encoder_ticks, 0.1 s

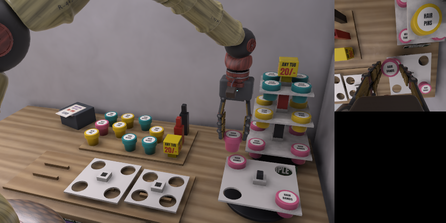R joints 26 32 24 68 0 56 -32, 658 -308 166, 0 0 -100, 10 -99 0, 56. Torso joints 259. Base. Camera -122 -487 618, 80 42 -43, 45 -89 -4
2348,2410,2317,2824,2052,2684,1679,56,259,0,0,2048

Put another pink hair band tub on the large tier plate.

2390,2461,2293,2769,2048,2709,1639,53,259,0,0,2048
